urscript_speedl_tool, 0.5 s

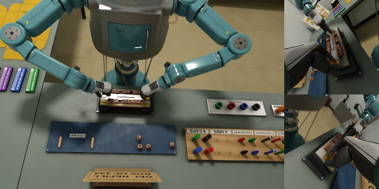R -97 932 469, -1 100 -1, 98 1 18, 9, tips 15 29 124, 16 62 125, 7 44 64. L 118 931 469, 1 100 0, 95 -1 31, 7, tips 16 -31 124, 16 -63 124, 7 -43 64. Base. Camera 1017, 9 89 46, 100 -10 0

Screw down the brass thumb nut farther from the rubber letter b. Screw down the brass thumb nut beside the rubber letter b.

speedl(in_tool([-0.006, -0.004, 0.000, 0.02, 0.00, 1.43]), a=5) # right
rq_move(255) # right
set_thumb([0.001, 0.002, -0.002]) # right
set_index([0.000, 0.000, 0.000]) # right
set_middle([0.000, 0.000, 0.000]) # right
speedl(in_tool([0.003, 0.001, 0.000, 0.01, 0.00, 1.43]), a=5) # left
rq_move(255) # left
set_thumb([0.000, 0.000, 0.000]) # left
set_index([0.000, 0.000, 0.000]) # left
set_middle([0.000, -0.002, -0.001]) # left
set_base([0.000, 0.000, 0.000])
